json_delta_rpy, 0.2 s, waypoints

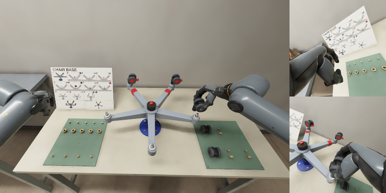R 503 -340 278, 6 34 -94, 99 -17 0, 42, tips 17 16 123, 26 75 125, 6 75 125, -14 43 56. L 603 348 261, 1 0 -100, -98 -17 -1, 10, tips 18 -28 108, 26 -65 109, 6 -43 75, -13 -41 67. Base. Head -10 43. Camera 132 -14 716, 72 -13 -68, -17 -98 0

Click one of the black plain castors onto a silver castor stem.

{"right": {"position": {"x": -15.1, "y": -10.5, "z": -5.1}, "rotation": {"roll": 0.1, "pitch": 0.5, "yaw": 0.5}, "grip": 0.29, "thumb": {"thumb_x": 4.4, "thumb_y": 37.6, "thumb_z": -11.9}, "index": {"index_x": -1.5, "index_y": -18.3, "index_z": -4.2}, "middle": {"middle_x": 0.0, "middle_y": -19.2, "middle_z": -6.3}, "ring": {"ring_x": 0.2, "ring_y": 0.1, "ring_z": 0.0}}, "left": {"position": {"x": -0.1, "y": -0.1, "z": 0.2}, "thumb": {"thumb_x": 0.1, "thumb_y": 0.6, "thumb_z": 0.0}, "index": {"index_x": 0.1, "index_y": -0.1, "index_z": 0.0}, "middle": {"middle_x": 0.0, "middle_y": 0.0, "middle_z": 0.1}, "ring": {"ring_x": -0.2, "ring_y": -0.2, "ring_z": -0.8}}}
